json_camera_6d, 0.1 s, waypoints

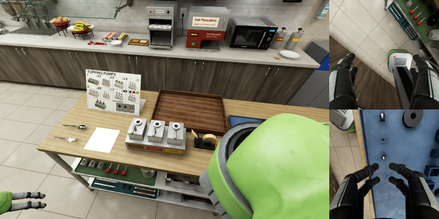R 609 270 719, 0 71 71, 17 -70 70, 22, tips 19 -19 147, 18 19 147, -18 19 147, -18 -18 147. L -512 366 499, 0 71 71, 82 -40 41, 126, tips 18 74 147, 18 -74 147, -18 -74 147, -18 74 147. Base. Head -35 45. Camera 801, 0 -71 -71
{"right": {"position": [0.609, 0.270, 0.719], "rotation": [-0.986, -0.123, 0.116, 0.169, -0.697, 0.697], "gripper": 0.022, "thumb": [0.019, -0.019, 0.147], "index": [0.018, 0.019, 0.147], "middle": [-0.018, 0.019, 0.147], "ring": [-0.018, -0.018, 0.147]}, "left": {"position": [-0.512, 0.366, 0.499], "rotation": [-0.573, -0.579, 0.580, 0.819, -0.404, 0.406], "gripper": 0.126, "thumb": [0.018, 0.074, 0.147], "index": [0.018, -0.074, 0.147], "middle": [-0.018, -0.074, 0.147], "ring": [-0.018, 0.074, 0.147]}, "base": [0.000, 0.000, 0.000], "head": [-0.611, 0.785]}

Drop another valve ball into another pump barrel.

{"right": {"position": [0.609, 0.272, 0.725], "rotation": [-0.986, -0.118, 0.117, 0.166, -0.700, 0.694], "gripper": 0.022, "thumb": [0.019, -0.019, 0.147], "index": [0.018, 0.019, 0.147], "middle": [-0.018, 0.019, 0.147], "ring": [-0.018, -0.018, 0.146]}, "left": {"position": [-0.512, 0.366, 0.499], "rotation": [-0.573, -0.580, 0.579, 0.820, -0.404, 0.406], "gripper": 0.126, "thumb": [0.018, 0.074, 0.147], "index": [0.018, -0.074, 0.147], "middle": [-0.018, -0.074, 0.147], "ring": [-0.018, 0.074, 0.147]}, "base": [0.000, 0.000, 0.000], "head": [-0.608, 0.786]}
